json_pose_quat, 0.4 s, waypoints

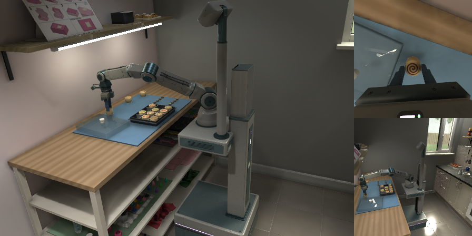R 716 158 75, 0 0 -100, 40 -92 0, 45. Base. Camera -559 1552 781, 44 -80 -40, -89 -46 -6
{"arm": {"position": [0.716, 0.158, 0.075], "rotation": [0.000, 0.979, 0.204, 0.002], "gripper": 0.045}, "base": [0.000, 0.000, 0.000]}

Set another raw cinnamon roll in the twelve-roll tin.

{"arm": {"position": [0.635, 0.155, 0.114], "rotation": [-0.001, 0.976, 0.217, 0.002], "gripper": 0.041}}
